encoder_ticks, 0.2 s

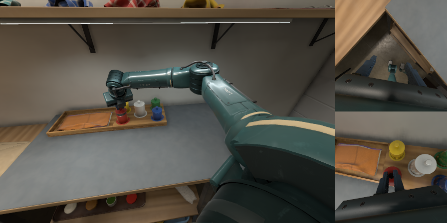R joints 94 37 -99 79 -114 66 60, 655 -243 121, 52 -12 -84, -20 -98 2, 14. L joints 78 59 -70 120 -97 98 59, 417 239 138, 14 0 -99, 0 -100 0, 80. Torso joints 398. Base. Head -42 36. Camera 95 -58 482, 60 -54 -59, -67 -74 0
3116,2470,917,2945,751,2801,2731,14,2940,2716,1251,3414,940,3158,2723,80,398,0,0,2048,1571,2457

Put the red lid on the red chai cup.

3107,2454,918,2918,750,2794,2728,9,2940,2717,1251,3414,941,3158,2723,80,398,0,0,2048,1571,2457
